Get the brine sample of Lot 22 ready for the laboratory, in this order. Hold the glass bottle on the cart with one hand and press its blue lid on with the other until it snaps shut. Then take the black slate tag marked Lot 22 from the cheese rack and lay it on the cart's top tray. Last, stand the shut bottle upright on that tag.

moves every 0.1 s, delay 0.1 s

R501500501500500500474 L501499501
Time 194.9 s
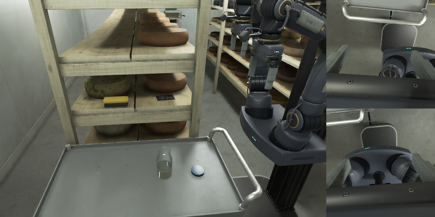C530 R583568503500600500489500599110e627543558 L579572424500600500490500599110e649542443

R500504497500499501500 L498504500500501501500
R497511491499497502500 L492511498501503503500
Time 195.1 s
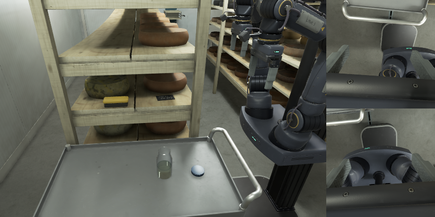C530 R582569503500600500489500599110e627543558 L579572424500600500490500599110e649542443

R494522483498495504500 L483522495501505507500
R490531476497493506500 L475532493502507510500
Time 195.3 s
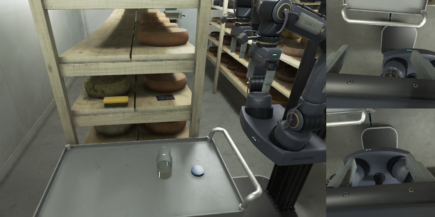C530 R581572500498600499487501599084e627543558 L576575423498600501492499600110e650542442

R487537470497491508500 L470539493502508511500
R485540467496490508500 L468541493502509512500
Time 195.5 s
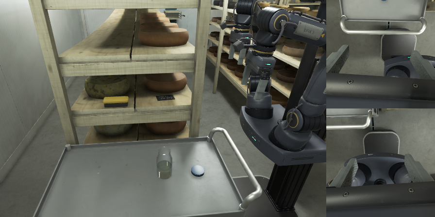C530 R578581493492600496479502598084e627543556 L569585421489599503499496600110e650542438

R485541467496490508500 L467542492502509513500
R484541467496491508500 L466542492502510513500
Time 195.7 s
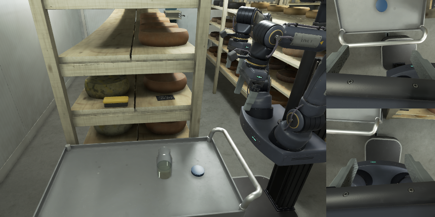C530 R576587488489599494474503597084e626543555 L564592420483598505504496600110e650542436

R484540467496491508500 L466542492502510513500
R483540467496491508500 L465542493502510513500
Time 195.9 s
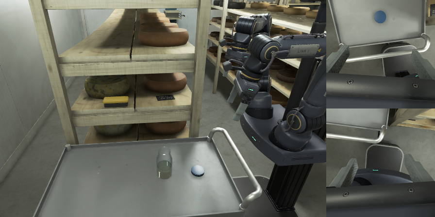C530 R571598479483598490466504594084e624543551 L555603418473596509514494599110e647543434

R482539467497492507500 L466542494503509513500
R481539466497492507500 L466542493503509513500
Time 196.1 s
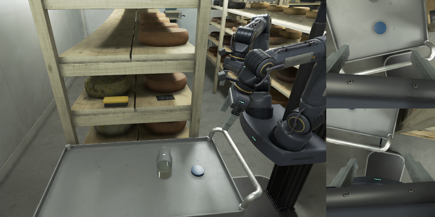C530 R568604474479597487461504592084e623543549 L550609417467594512519494598110e644543434

R481538466497492507500 L467541492502509513500
R481537467497493506500 L467541492502510513500e460509498
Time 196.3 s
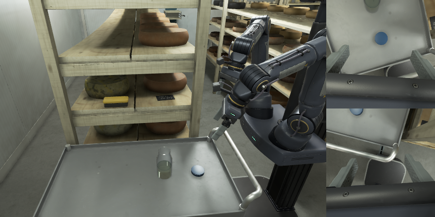C530 R563614465475595484455503589084e618544541 L541620415458589517527494596110e634544435

R479538466497493506500 L466542493502510513500e457513493
R477538466497493506500 L466543492502509513500e457517486
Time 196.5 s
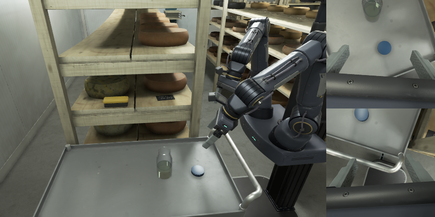C530 R560620460473594482452503588084e616545537 L536627414454586521533495594110e630545435

R478537466497493506500 L468541493502509513500e460520481
R479535467497494506500 L471538494502509512500e462523479
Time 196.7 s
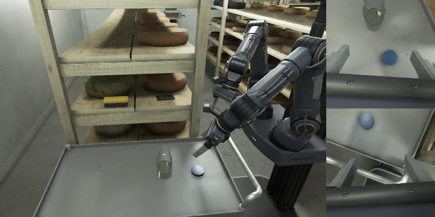C530 R554630451469593478446503584084e611550527 L527638412447580526541497591110e617550431

R478536467497494506500 L476531495502507510500e468522481
R478537467497494506500 L482523496502505508500
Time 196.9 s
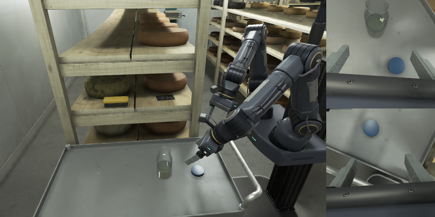C530 R551636445467591476443502582084e609551524 L523643411444577530545499589110e613553429

R478537467497494505500 L490512499501503505500
R479536468497494505500 L497504501
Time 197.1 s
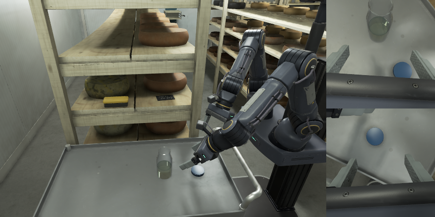C530 R545646436465589472439501579084e603559513 L519648410441573533548500588110e607557424

R481538473497495505500
R484541478498496504500 L501499501
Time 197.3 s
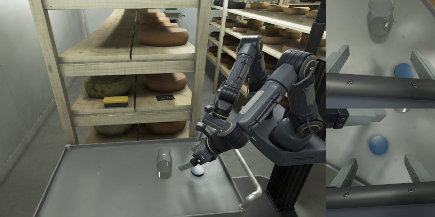C530 R542652431464588469436501577084e601562510 L519648410440573533548500588110e607557424

R488535486
R492527493
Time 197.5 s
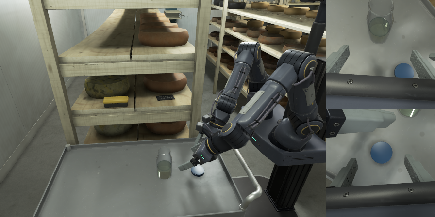C530 R539661427462587468435500576084e597568504 L519648410440573533548500588110e607557424

R497514498
R500505500
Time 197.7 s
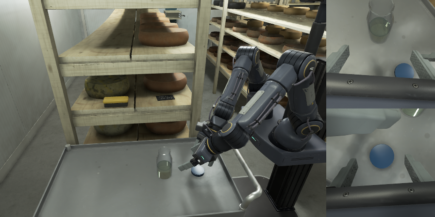C530 R537666426462587468435500576084e595572501 L519648410440573533548500588110e607557424

hold
hold
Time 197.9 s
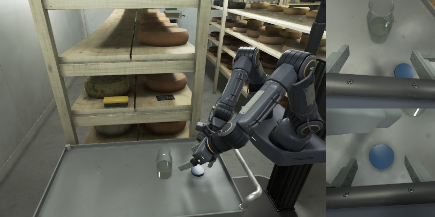C530 R537667426462587468435500576084e595573500 L519648410440573533548500588110e607557424

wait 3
R502498502 L501498502
hold
R501498502
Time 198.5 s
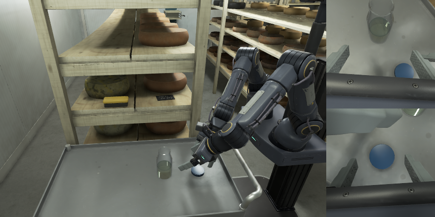C530 R537666426462587468435500576084e595573501 L519648410440573533548500588110e607557424

hold
hold
R499505499 L497503503501500503500
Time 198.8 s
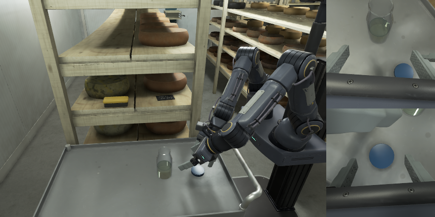C530 R537666426462587468435500576084e595572501 L519648410440573533548500588110e607557424

R496510498 L492508506503500506500
R494514497 L485515509506500509500
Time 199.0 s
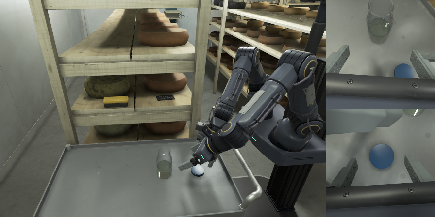C530 R537667426462587467435500576084e595573500 L518648410439572533548500588110e607558424

R494514496 L480520511507500512500
R495515496 L477522512508500515500
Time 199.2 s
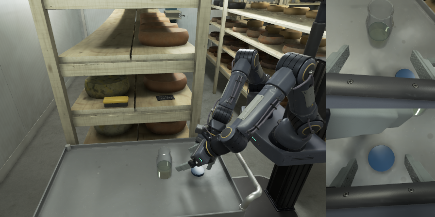C530 R535671425462587468435500576084e593577498 L514652412434565537548500588110e603563419

R495514497 L477521512508500515500
R497512499 L478518512506500512500
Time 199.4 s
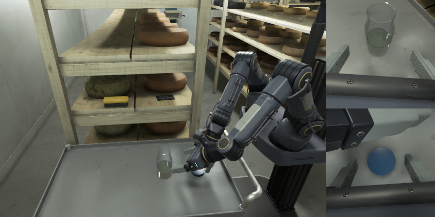C530 R534673424462587468435500576084e593578497 L510656414429558539548500587110e601565416

R499510500 L480513512504500509500
R500509500 L481509512503500506500
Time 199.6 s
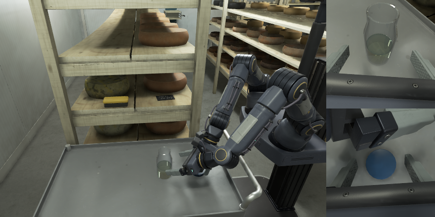C530 R533676423462587468435500576084e592580496 L506660416424550542548500587110e597571413

R500508501 L481507512502500504500e483517502
R501505501 L483506512501500503500e485514505
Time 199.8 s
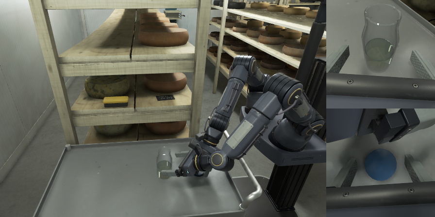C530 R533678423462587468435500576084e591582496 L502663418422545543548500588110e594575412

L486504510501500502500
L493502505
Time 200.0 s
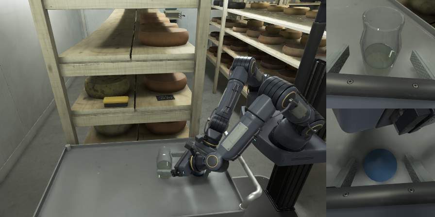C530 R533680423462587467435500576084e591582495 L497664421421543544548500587110e590579413

hold
hold
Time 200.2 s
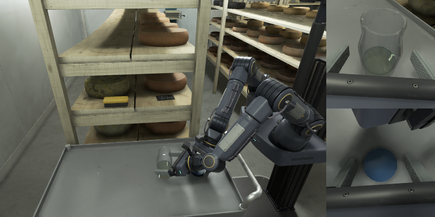C530 R533680423462587468435500576084e591582495 L495665422421542544549500587110e589579413

R501499501500500500460 L501498501500500500460
R501499501500500500460 L501498501500500500460
R501499501500500500460 L501498501500500500460
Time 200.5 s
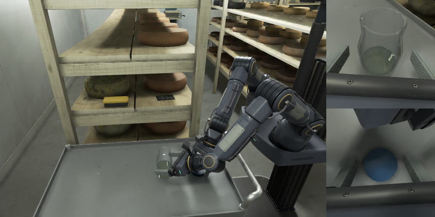C530 R533680423462587468435500576084e591582495 L495665422421542544549500587110e589579413

L501499501
R501499501499500500460
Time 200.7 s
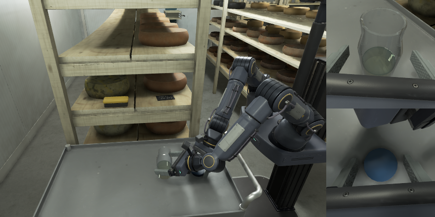C530 R533680423462587468435500576066e591582495 L495665422421542544549500587105e589579413

R501499501499500500460 L501499501500500500460
R501499501500500500490 L501499501500500500460
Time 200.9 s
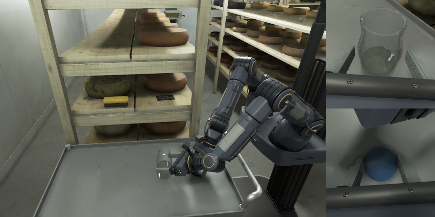C530 R533680423462587467435500576058e591582495 L495665422421542544549500587083e589579413

R501499501500500500490 L501499501500500500460
R500499501500500500490 L501499501499500500490
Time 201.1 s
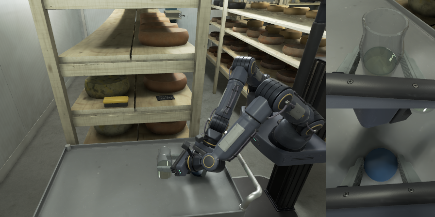C530 R533680423462587467435500576058e591582495 L495665422421542544549500587068e589579413

R500499501 L501499501499500500490
L501499501500500500490
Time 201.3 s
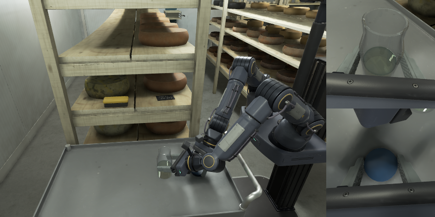C530 R533680423462587467435500576058e591582495 L495665422421542544549500587068e589579413

hold
hold
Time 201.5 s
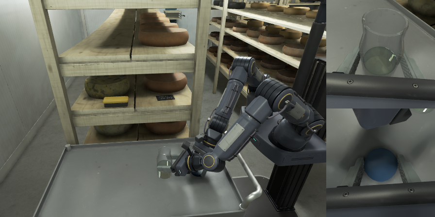C530 R533680423462587467435500576058e591582495 L496665422421542544548500587068e589579413

hold
hold
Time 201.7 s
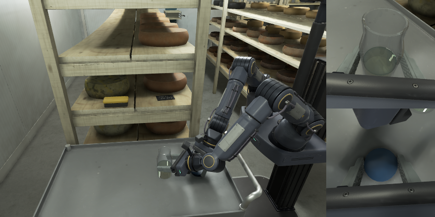C530 R533680423462587467435500576058e591582495 L496665422421542544549500587068e589579413

hold
R501489501
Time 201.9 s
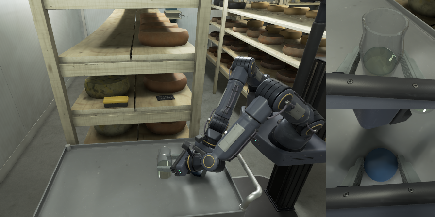C530 R533680423462587467435500576058e591582495 L496665422421542544549500587068e589579413

R500478503
R499463509499499502500
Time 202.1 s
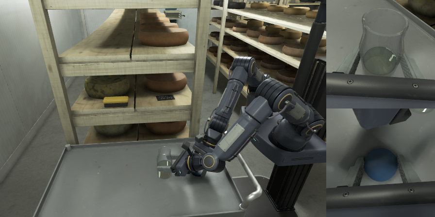C530 R533679423462587467435500576058e591582496 L496665422421542544549500587068e589579413

R496455516498500503500
R493450520497500503500
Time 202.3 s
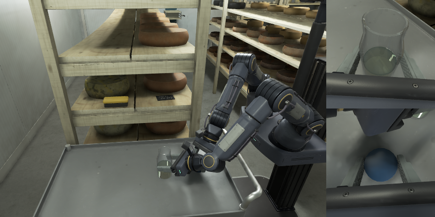C530 R533672424462586467434500575058e592577499 L495665422421542544549500587068e589579413

R490450521497500503500
R481452518497500504500
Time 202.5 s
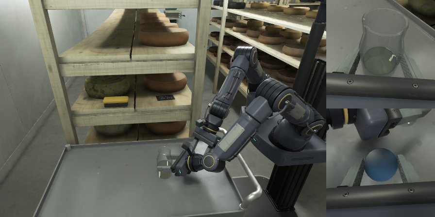C530 R531659429459584464434500575058e594568508 L496665422421542544549500587068e589579413

R470456512497500504500 L501498501
R459464504496500504500 L506494503
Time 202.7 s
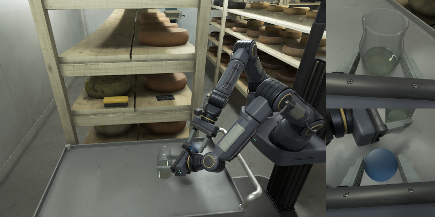C530 R528651432458583463434500575058e594566510 L496665422421542544548500587068e589579413

R454472497496500504500 L512490506
R461484488497500503500 L517492508
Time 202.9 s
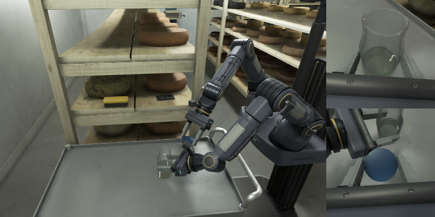C530 R517642433455580461434500575058e588569514 L497664422421543544548500588068e591577413

R471493481498500503500 L519497509
R482500479 L514503506
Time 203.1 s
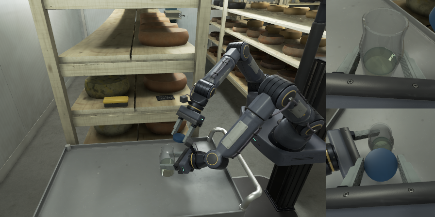C530 R511640431454579459434500575058e586571513 L499663423421543544548500588068e592576413

R491503482 L507505504
R497503489 L503505502
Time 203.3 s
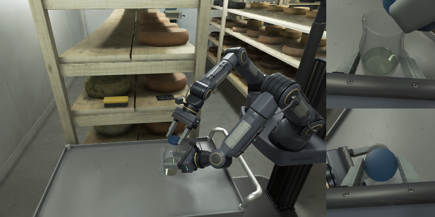C530 R506640425453578459434500575058e583578507 L503664425421543544548500588068e593575413

hold
hold
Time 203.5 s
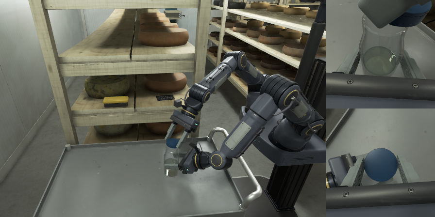C530 R505641423453578459434500575058e583580506 L503665425421542544549500587068e593576412

hold
R501502502498500503500
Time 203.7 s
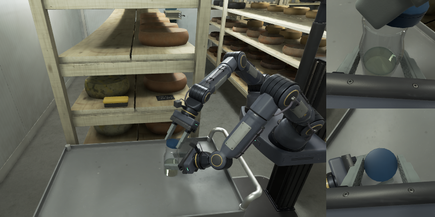C530 R505641423453578459434500575058e583580506 L503665425421542544549500587068e593576412

R501505504496500505500
R501507504
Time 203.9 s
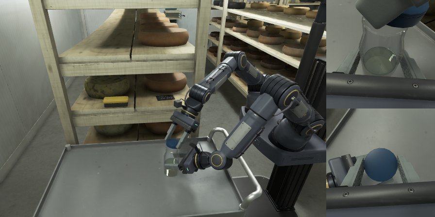C530 R505641423451577458434500575058e583579507 L503665425421542544549500587068e593576412

R500508503
R499506500
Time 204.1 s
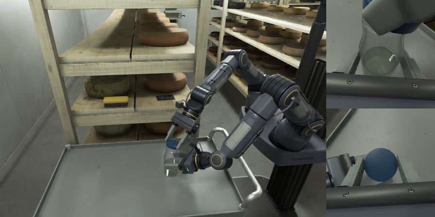C530 R505643424449574456434500575058e584578507 L503665425421542544549500587068e593576412

R498503499
R498501498501500499500
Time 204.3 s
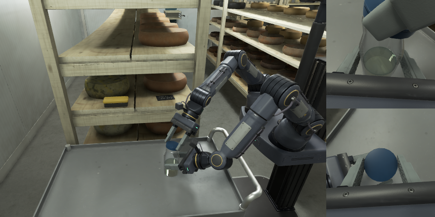C530 R505645424449574456434500575058e583579507 L503665425421542544549500587068e593576412

R498500498502500498500
R498501499504500495500
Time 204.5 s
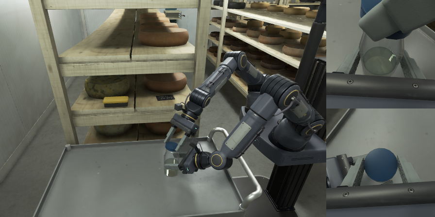C530 R504645423450575457434500575058e583580506 L503665425421542544549500587068e593576412

R499502500506500493500
R499504500508500492500
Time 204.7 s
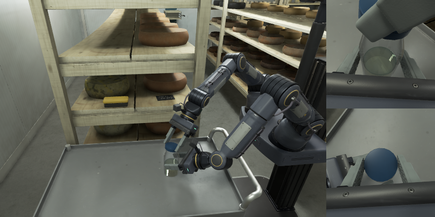C530 R504645423454579460434500575058e581584504 L503665425421542544548499588068e593576412

R500505500508500492500
R501506501505500494500
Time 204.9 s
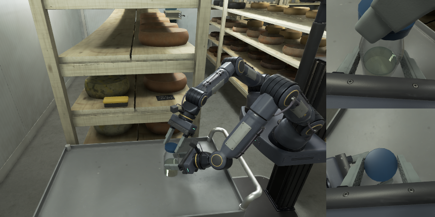C530 R504646423457583463434499575058e580587503 L503665425421542544548500588068e593576412

R502507502
R502507503
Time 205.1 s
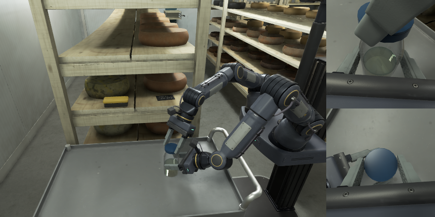C530 R504647422461586467434499575058e579592500 L503665425421542544548500588068e593576412

R502508503
R501512503
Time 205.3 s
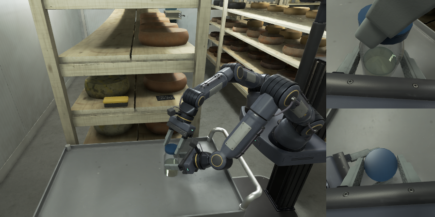C530 R504648423461586466434500575058e579592500 L503665425421542544548500588068e593576412

R501515503
R501516503
